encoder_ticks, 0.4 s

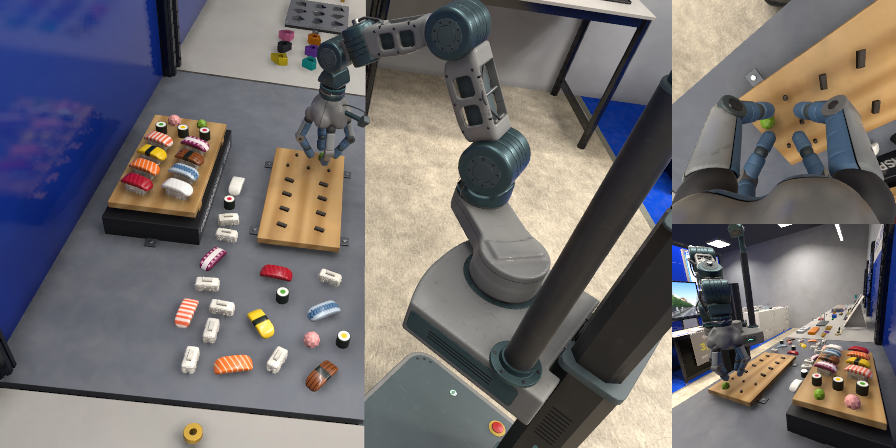R joints 34 -42 27 100 0 53 -45, 597 -42 873, 0 1 -100, 61 79 1, 42, tips 0 -30 158, 31 0 157, 0 31 158, -30 0 158. Torso joints 550. Base. Camera -125 830 1660, 44 -60 -67, -72 -68 13
2439,1576,2356,3185,2043,2647,1538,42,0,-30,158,31,0,157,0,31,158,-30,0,158,550,0,0,2048

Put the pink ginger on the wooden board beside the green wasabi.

2431,1439,2249,3343,2048,2594,1655,42,0,-30,158,31,0,157,0,31,158,-30,0,158,550,0,0,2048
